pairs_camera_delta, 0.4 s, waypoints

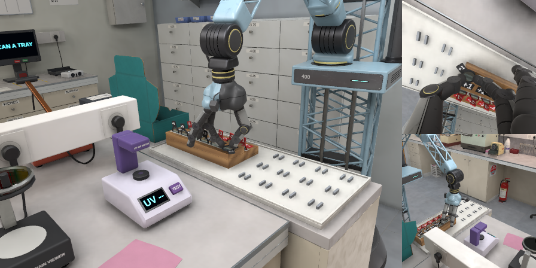R 74 19 906, 8 91 41, -92 -9 39, 14, tips 0 -18 176, 30 100 174, 0 18 179, -30 100 174. Camera 430, -5 -94 -35

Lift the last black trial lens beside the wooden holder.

position x=+0 y=+3 z=+2 rotation rx=-0.7 ry=+0.1 rz=+0.2 grip=-14 thumb thumb_x=+0 thumb_y=+6 thumb_z=-2 index index_x=+0 index_y=+1 index_z=-1 middle middle_x=+0 middle_y=-10 middle_z=-3 ring ring_x=+0 ring_y=+0 ring_z=+0
